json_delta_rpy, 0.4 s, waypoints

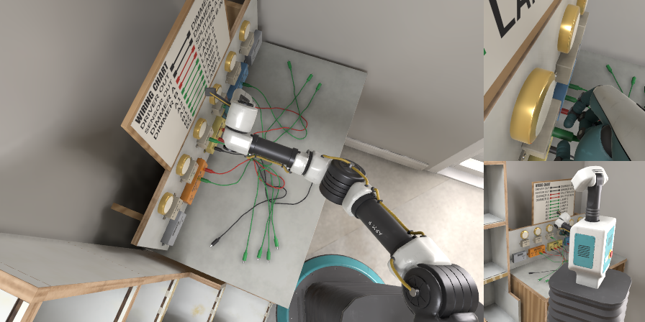R 442 -721 953, 46 -4 -89, -43 -89 -18, 8, tips 15 31 106, 18 64 108, 7 44 64, -10 42 57, -22 41 52. Base. Camera 339 -236 1985, 5 -29 -96, -100 1 -6

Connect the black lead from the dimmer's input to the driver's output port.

{"arm": {"position": {"x": -10.9, "y": 1.2, "z": 18.3}, "rotation": {"roll": -0.1, "pitch": -0.2, "yaw": 0.0}, "grip": 0.11, "thumb": {"thumb_x": 1.1, "thumb_y": -1.8, "thumb_z": 0.3}, "index": {"index_x": -0.4, "index_y": 1.7, "index_z": -0.1}, "middle": {"middle_x": -1.0, "middle_y": -0.5, "middle_z": 9.2}, "ring": {"ring_x": 0.0, "ring_y": -1.0, "ring_z": 6.0}, "little": {"little_x": 0.4, "little_y": -1.9, "little_z": 6.6}}, "base": {"forward": 0.0, "left": -0.1, "turn_left": 0.0}}
